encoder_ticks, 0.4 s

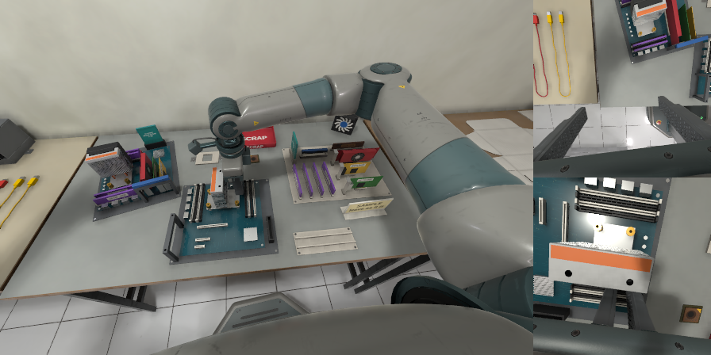R joints 87 18 -95 111 -95 85 9, 504 -2 40, 0 0 -100, 99 -10 0, 16. L joints -2 116 15 114 -61 90 -151, 426 492 306, 0 0 -100, 3 -100 0, 128. Torso joints 622. Base. Head -12 52. Camera 128 -13 560, 60 -13 -79, -20 -98 0
3036,2251,964,3307,966,3018,2151,16,2021,3373,2215,3340,1350,3067,330,128,622,0,0,2048,1917,2636

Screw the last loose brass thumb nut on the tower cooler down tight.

3034,2222,967,3285,968,3021,2158,16,2019,3374,2216,3338,1350,3067,329,128,622,0,0,2048,1917,2636
